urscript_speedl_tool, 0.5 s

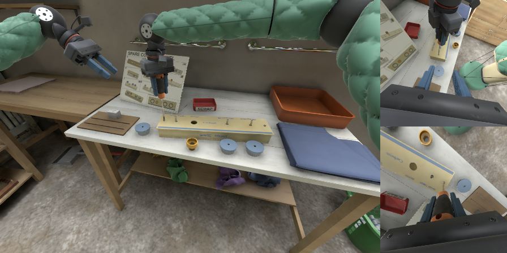R -116 246 578, 1 100 0, -81 0 -59, 33. L -288 167 561, 71 71 -5, -7 0 -100, 44. Base. Camera 439, 0 59 81, 100 0 0

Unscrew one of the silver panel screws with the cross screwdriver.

speedl(in_tool([0.003, -0.004, -0.001, 0.00, 0.01, 2.08]), a=5) # right
rq_move(255) # right
speedl(in_tool([0.000, 0.001, 0.000, 0.00, 0.00, 0.00]), a=5) # left
rq_move(152) # left
set_base([0.000, 0.000, 0.000])
